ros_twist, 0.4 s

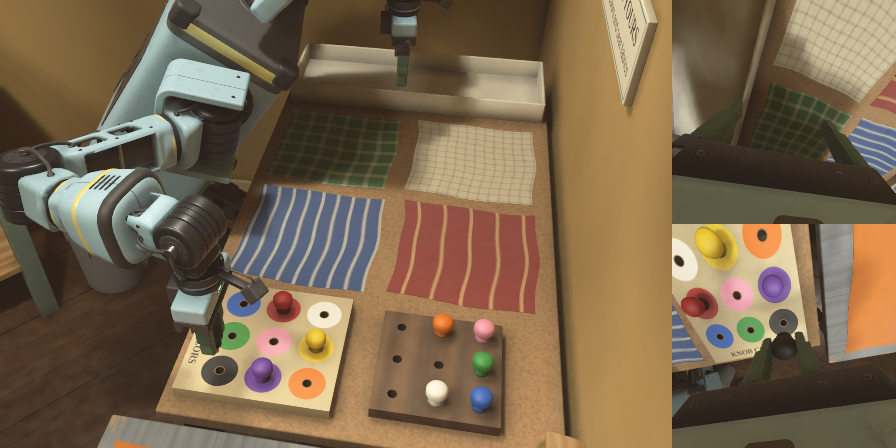R 140 -644 907, 1 1 -100, -14 -99 -1, 31. L 431 29 962, 0 0 -100, 0 -100 0, 110. Base. Camera 346 -1299 1730, -3 74 -67, 100 3 -1

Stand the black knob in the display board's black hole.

right_twist: {linear: {x: 0.001, y: 0.000, z: -0.069}, angular: {x: 0.00, y: 0.00, z: 0.00}}
right_gripper: {position: 0.026}
left_twist: {linear: {x: 0.000, y: 0.000, z: 0.000}, angular: {x: 0.00, y: 0.00, z: 0.00}}
left_gripper: {position: 0.110}
cmd_vel: {linear: {x: 0.000, y: 0.000}, angular: {z: 0.000}}
